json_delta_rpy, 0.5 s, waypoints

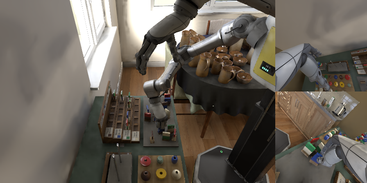R 519 -239 67, 0 5 -100, 11 99 5, 0, tips 17 42 134, 17 61 135, 7 48 76, -11 43 69. L 648 -89 599, 0 0 -100, -100 0 0, 104, tips 9 10 133, 25 -112 135, 6 -113 135, -11 -113 131. Base. Camera 898 335 888, -30 -71 -64, -91 41 -3

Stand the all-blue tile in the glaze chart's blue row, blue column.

{"right": {"position": {"x": 3.3, "y": -3.8, "z": 19.3}, "rotation": {"roll": 0.1, "pitch": 0.2, "yaw": -8.4}, "thumb": {"thumb_x": 1.0, "thumb_y": 14.9, "thumb_z": -4.8}, "index": {"index_x": 2.1, "index_y": -13.9, "index_z": -4.8}, "middle": {"middle_x": -0.1, "middle_y": 0.2, "middle_z": -4.9}, "ring": {"ring_x": 0.0, "ring_y": 1.0, "ring_z": -5.1}}, "left": {"position": {"x": -0.1, "y": -0.2, "z": 0.0}}, "base": {"forward": -0.2, "left": 0.1, "turn_left": 0.0}}
